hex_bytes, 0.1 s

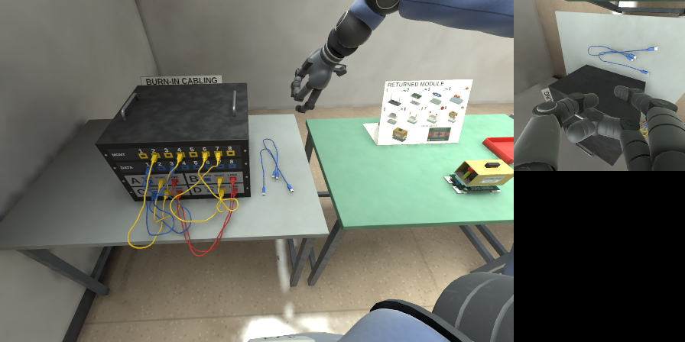R 126 361 685, -36 84 41, 5 45 -89, 0, tips 0 -13 169, 15 34 178, -15 -25 119. Base. Head -14 46. Camera 1572, 0 72 69, 100 0 0

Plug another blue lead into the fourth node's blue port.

7DA8468C670C82A8B3FFF8008008008008008008008008008008007FD800800
